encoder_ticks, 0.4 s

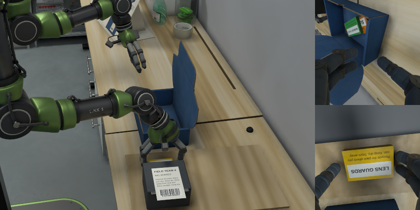R joints -18 -7 90 -25 -49 -149, 461 -149 28, -1 -10 -99, -100 8 0, 85, tips 0 -51 145, 12 50 146, -12 51 147. L joints 21 -6 103 8 -88 -100, 460 240 132, 26 -68 -68, 0 71 -71, 30, tips 0 24 145, 12 -23 147, -12 -23 146. Torso joints 716. Base. Camera 224 -1031 922, 19 78 -60, 98 -21 3
1845,1970,3067,1765,1492,353,85,0,-51,145,12,50,146,-12,51,147,2283,1979,3221,2135,1051,911,30,0,24,145,12,-23,147,-12,-23,146,716,0,0,2048

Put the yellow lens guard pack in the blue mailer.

1846,1970,3062,1763,1497,355,69,0,-44,145,12,43,146,-12,42,146,2283,1979,3221,2135,1051,911,30,0,24,145,12,-23,147,-12,-24,146,716,0,0,2048
